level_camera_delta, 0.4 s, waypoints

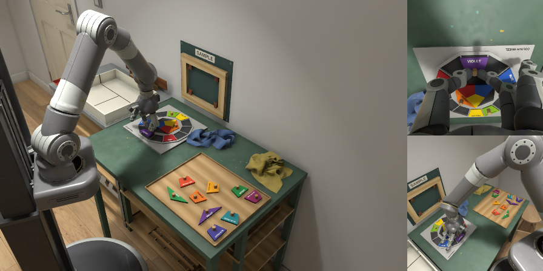R -241 950 1342, -1 100 1, -65 -2 76, 8, tips 0 -18 175, 30 106 172, 0 14 176, -30 102 174. Camera 1009, 1 60 80, 100 -2 0

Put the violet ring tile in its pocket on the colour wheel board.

R500503499500501500492t500508497i500503498m500486494r500506495
